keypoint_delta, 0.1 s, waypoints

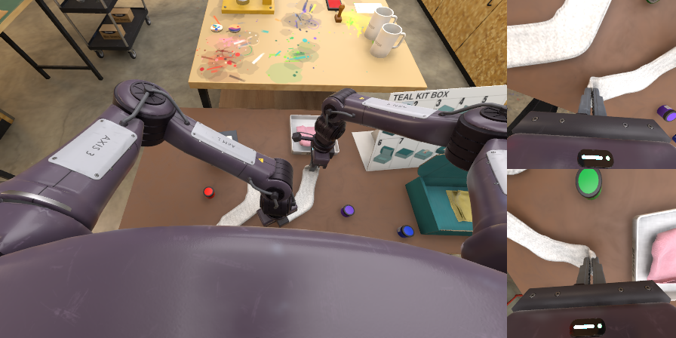R 220 688 353, -2 99 -13, 12 13 98, 4. L 80 689 166, 12 99 6, 90 -14 42, 4. Base. Camera 741, 0 89 45, 100 0 0

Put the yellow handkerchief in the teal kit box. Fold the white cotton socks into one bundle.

R500498500500500495501501504 L501499500503499501495501498 B500500500
